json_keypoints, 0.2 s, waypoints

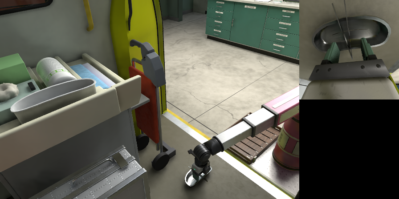R 135 801 50, 0 0 -100, 0 -100 0, 59. Camera -340 1416 1118, 68 -46 -57, -60 -80 -8
{"arm": {"points": [135.2, 801.3, 169.8, 134.7, 840.4, 49.7, 134.9, 761.4, 49.9]}}

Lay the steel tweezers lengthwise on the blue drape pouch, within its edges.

{"arm": {"points": [134.8, 801.0, 169.9, 134.8, 811.1, 49.9, 134.8, 790.7, 49.9]}}
